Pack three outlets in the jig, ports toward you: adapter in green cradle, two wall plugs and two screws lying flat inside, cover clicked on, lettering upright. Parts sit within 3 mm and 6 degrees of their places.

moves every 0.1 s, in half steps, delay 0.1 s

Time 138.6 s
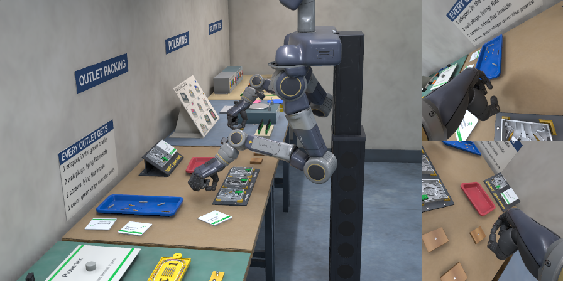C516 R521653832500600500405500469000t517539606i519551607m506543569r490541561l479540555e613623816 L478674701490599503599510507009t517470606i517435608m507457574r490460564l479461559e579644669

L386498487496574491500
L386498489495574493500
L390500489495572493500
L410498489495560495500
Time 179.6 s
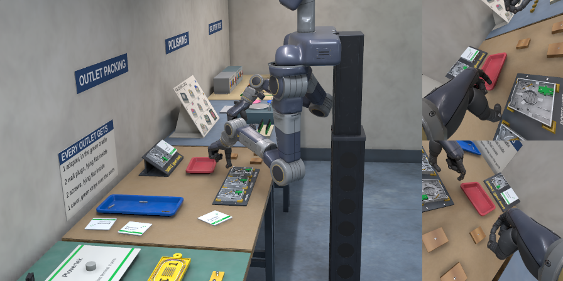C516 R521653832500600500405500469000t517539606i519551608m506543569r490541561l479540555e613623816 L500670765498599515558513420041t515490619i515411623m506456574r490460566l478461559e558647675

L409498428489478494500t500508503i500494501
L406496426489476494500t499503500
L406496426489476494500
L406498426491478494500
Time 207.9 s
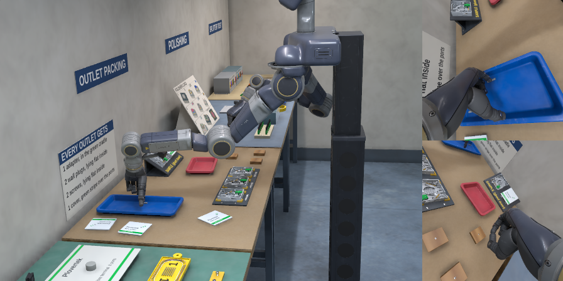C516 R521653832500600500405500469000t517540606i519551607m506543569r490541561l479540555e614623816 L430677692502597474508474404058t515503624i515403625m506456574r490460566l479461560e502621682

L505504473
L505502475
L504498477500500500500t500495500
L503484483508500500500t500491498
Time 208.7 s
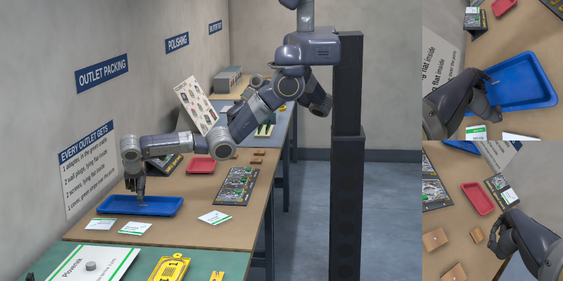C516 R521653832500600500405500469000t517540606i519551607m506543569r490541561l479540555e614623816 L431671686500600496508496400041t516486610i516403625m506456574r490460566l479461560e502622677

Lt501490496
Lt501493499
Lt501495499
Lt500500499i500503500
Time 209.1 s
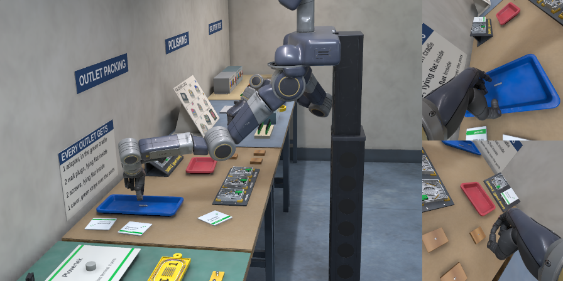C516 R521653832500600500405500469000t518539606i519551607m506543569r490541561l479540555e614623816 L430671686500600500508500400032t517477607i515403625m506456574r490460566l479461560e502621677

Lt500498499i501507501m500500497r500499498l500499498
Lt500499500i500507498m500501500r501500500l500499500
Lt500501501i500510489m500500501r500500501
Li500511483r500500501l500501501
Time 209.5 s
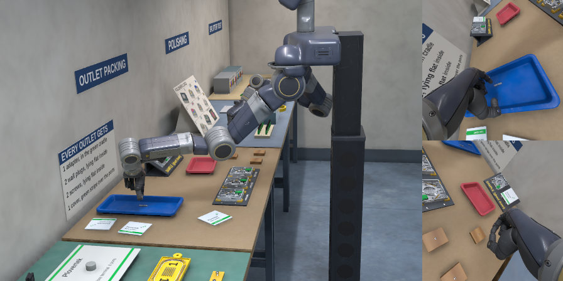C516 R521653832500600500405500469000t518539606i519551607m506543569r490541561l479540555e614623816 L430670686500600500508500400026t517475606i515411625m506457573r490460565l479460559e502621677

Lt500502500i501510485
Li502510493
Lt500504500i502510498
Lt500501500i500500499m500500499
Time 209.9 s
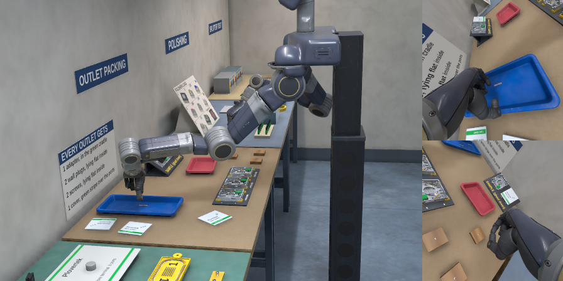C516 R521653832500600500405500469000t518539606i519551607m506543569r490541561l479540555e614623816 L430671686500600500508500400021t517477606i517426608m506456575r490460566l478461560e502621677

Lt500496499i500501498m500500497r500500497l501499498
Lt500497500i500504500m500501500r500501500l501500500
Lt500496500i500504500m500500501r500500501
Lt500501501i500499501l500500501
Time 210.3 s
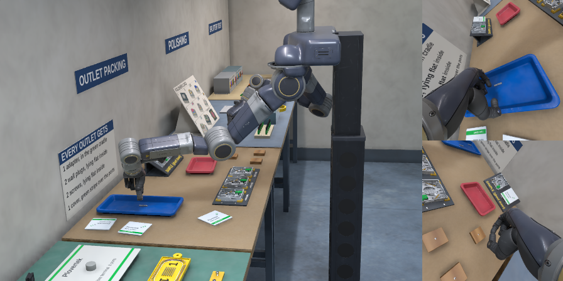C516 R521653832500600500405500469000t518539606i519551607m506543569r490541561l479540555e614623816 L430671686500600500508500400017t517476606i517430607m506457573r490460565l479461559e502621677

Lt500498499i500501499m500500499r500499499l500500499
L501500504500498500500t501498500i501505500m499500500r500499500l500499500
L497508527500494500500t501496500i501505500m500500501r500500501
L491514549500490500500t500500501i500500501m500500501r500500501l500500501
L490516553500488500500t500497499i500501499m500500498r500500498l500500499
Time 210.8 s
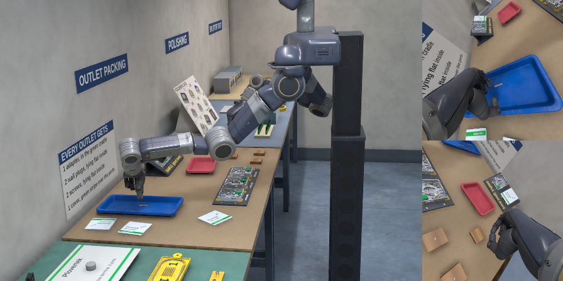C516 R521653832500600500405500469000t518539605i519551607m506543569r490541561l479540555e614623816 L430671688500600500510500401012t517473606i518434607m506457574r490459566l479461559e502622678

L492512544500490500500t500499500i500501500m500500499r500501500l500501500
L496506523t500500499i500503499r500501500
Lt500499499i500504499m500500498r500500498l500500498
L502498498t500499500i500501500m500500501r500499500l501500500
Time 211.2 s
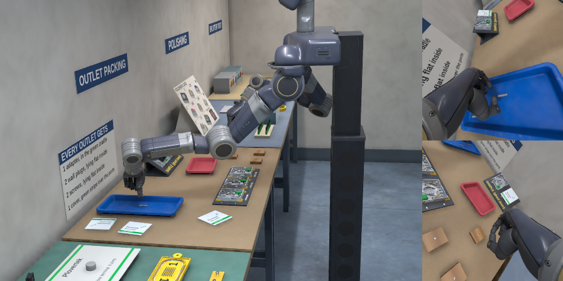C516 R521653832500600500405500469000t518539606i519551607m506543569r490541561l479540555e614623816 L428674697501600500517500401010t517471606i518435607m506457573r490460566l479461559e503622682

Lt500496500i500502500m500500499r500499498l501499499
L502504500t500501501i500498501m500500502r500500502l500500501
L506522499500498502500l500500501
Rt500502499 L508538498500496502500
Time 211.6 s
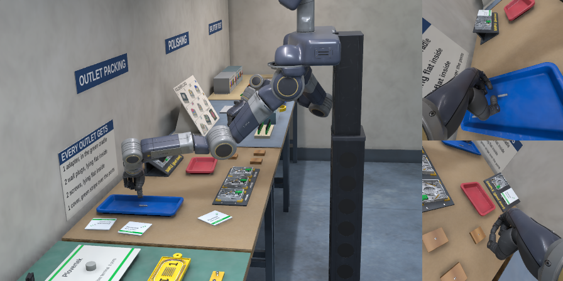C516 R521653832500600500405500469000t518539606i519551607m506543569r490541561l479540555e614623816 L428675697500600500517500401007t517469606i518437607m506457573r490459565l479461558e503622681

L508542498500496500500
L506538499
L504528499
L502516498
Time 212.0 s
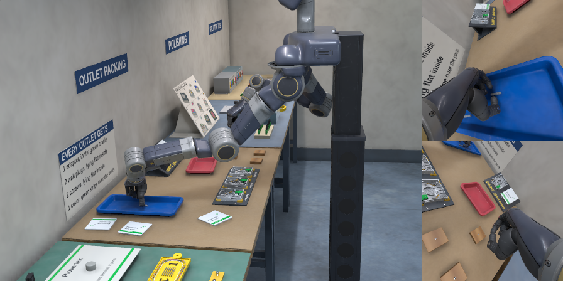C516 R521653832500600500405500469000t517539605i519551607m506543569r490541561l479540555e614623816 L429683698500600500519500402010t517471606i518435608m506457574r490460566l479461560e505624681

L502506498
hold
Lt500495500i500504501
Rt500503500i500498499
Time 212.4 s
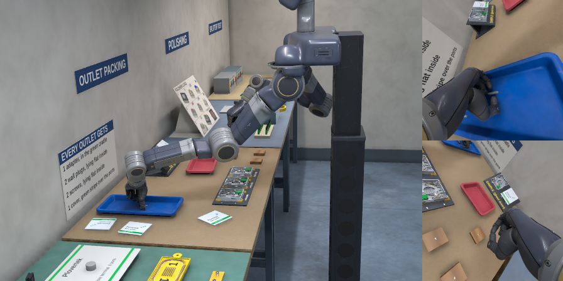C516 R521653832500600500405500469000t517539605i519551607m506543569r490541561l479540555e614623816 L429685698500600500519500402009t517470606i518436607m506457574r490460566l479461560e505624680

Li500504500
Rt500502499 Li500505500
Rt501502499 Lt500499500
Lt500498500i500504501
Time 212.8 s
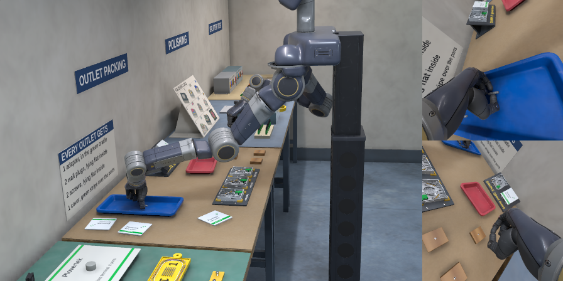C516 R521653832500600500405500469000t517540606i519551608m506543569r490541561l479540555e614623816 L429685698500600500519500402002t517466606i518441607m506457574r490460566l479461560e505624680

Lt500497500i500504501
Lt500497500i500505500
Lt500497500i500505500
Rt500501499 Lt500497500i500504500
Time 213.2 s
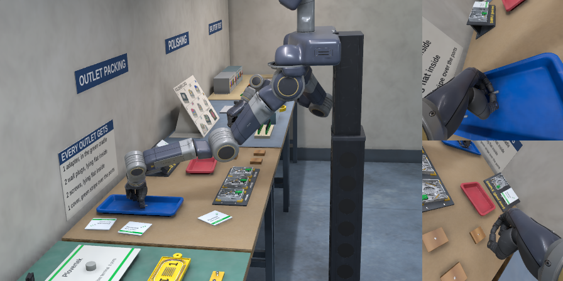C516 R521653832500600500405500469000t517540606i519551608m506543569r490541561l479540555e614623816 L429685698500600500519500402000t517463607i519446608m506457574r490460566l479461560e505624680

Lt500501499i500501499
Lt501499498i501503498m500500498r500500498l500500498
Lt501498498m500500497r500500497
Lt500497499i500504499m500500497l501500497
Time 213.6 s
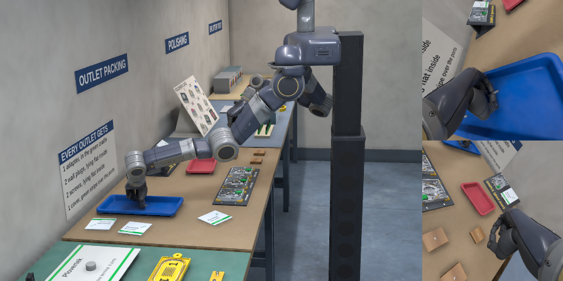C516 R521653832500600500405500469000t517539606i519551607m506543569r490541561l479540555e614623816 L429685698500600500519500402000t518463606i519447607m506457572r490460565l479461558e505624680

Lt500497499i500503499m500500497r500500497
Lm500500497r500500497l501499497
Lt500496498i501503498m500500497r500500497
L502500498m500500497r500500497l500500498
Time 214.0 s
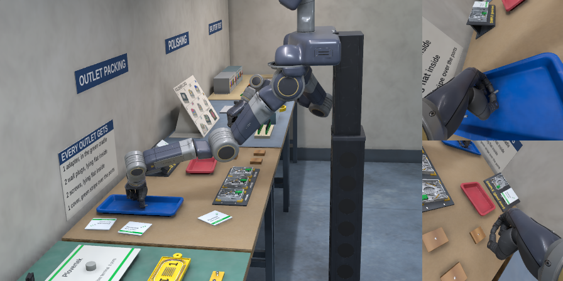C516 R521653832500600500405500469000t517539606i519551607m506543569r490541561l479540555e614623816 L429685698500600500519500402000t518463606i519447607m506457568r490460561l479460555e505624680

L502492498m500500497l500500498
L502480498
L502466500t500497499i500504498m500499498r499499498l500499499
L502464500
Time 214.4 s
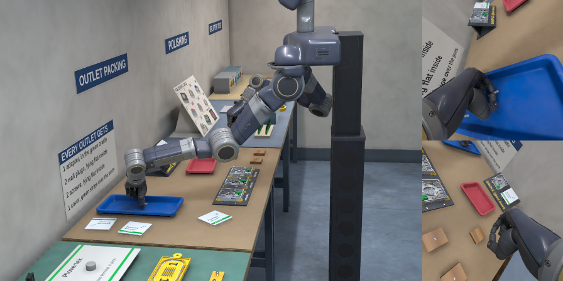C516 R521653832500600500405500469000t517539606i519551607m506543569r490541561l479540555e614623816 L429681697500600500519500402000t517463606i519447608m506456565r490460559l479460553e505624681

L502476500
Lr500498499l500499499
hold
hold
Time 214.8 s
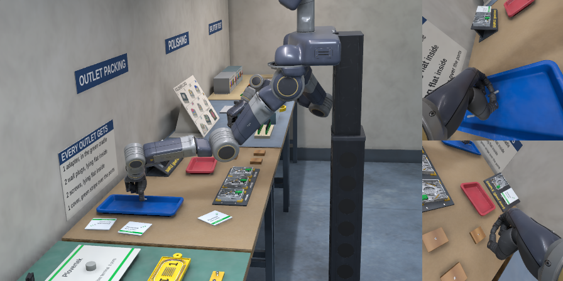C516 R521653832500600500405500469000t517539606i519551607m506543569r490541561l479540555e614623816 L429679698500600500519500402000t517463606i519447608m506456564r490458557l478459552e505624682

L513478506
L528460517500502498500
L556470538499506496500
L582488556499510494500
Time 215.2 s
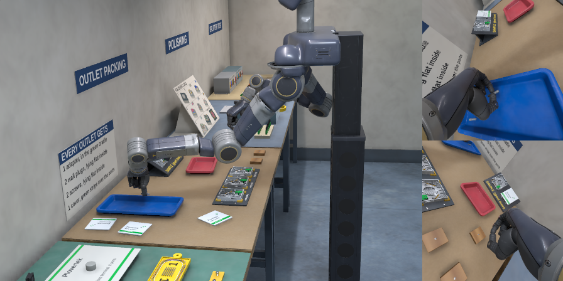C516 R521653832500600500405500469000t517539606i519551607m506543569r490541561l479540555e614623816 L433673700500600499518499402000t517463606i519447608m506456564r490458557l478459552e507626683

L594500563497512494500
L596500565497512494500e568538528
L596500565497512494500e567532522
L594500563497510494500e565528512
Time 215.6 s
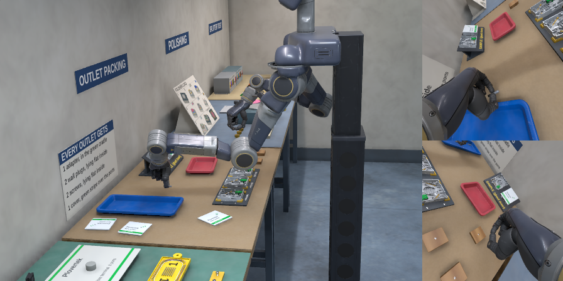C516 R521653832500600500405500469000t517539606i519551607m506543569r490541561l479540555e614623816 L453673715504600497509496400000t517463606i519447608m506456564r490458557l478459552e522635690

L594500563497510493500
L594500563497510493500
L594500563497512494500
L594500563499512494500
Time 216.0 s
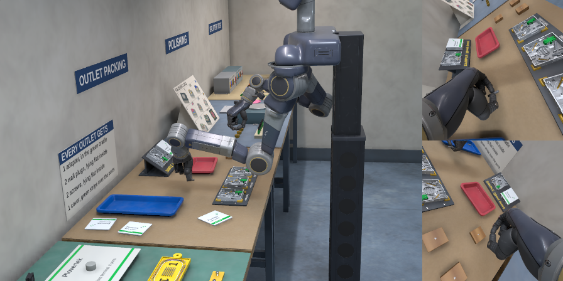C516 R521653832500600500405500469000t517539606i519551607m506543569r490541561l479540555e613623816 L474673729508599493501493400000t517463606i519447608m506456564r490458557l478459552e536641691

L594500565499510494500
L594500563497510494500
L596500563495510495500
L596500563497510494500
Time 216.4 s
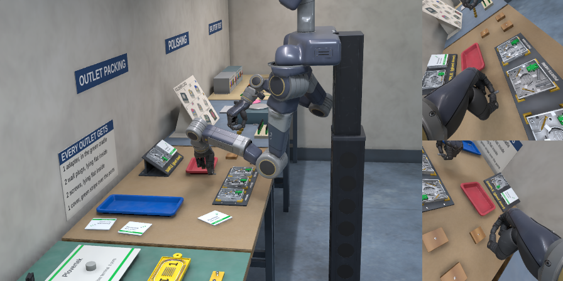C516 R521653832500600500405500469000t517539606i519551607m506543569r490541561l479540555e613623816 L495673743511599490492490401000t517463606i519447608m506456564r490458557l478459552e546644688

L594500565497510494500
L594500563497510494500
L594500563497510496500
L589504558497510496500
